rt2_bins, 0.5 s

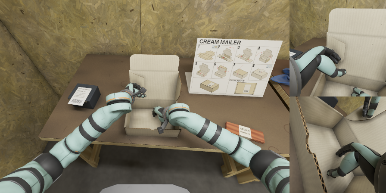R 463 -66 794, 1 0 -100, 88 48 1, 53, tips 12 5 104, 18 69 105, 4 73 105. L 529 15 926, 36 -63 -69, -87 -49 0, 29, tips 12 -18 105, 18 -60 103, 3 -59 105. Base. Head 0 45. Camera 119 0 1393, 64 0 -77, 0 -100 0

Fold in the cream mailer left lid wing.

0 128 128 128 128 128 128 85 128 128 128 128 128 128 128 128 128 114 133 130 128 128 115 158 128 128 128 128 128 128 128 127 128 128 128 128 128 128
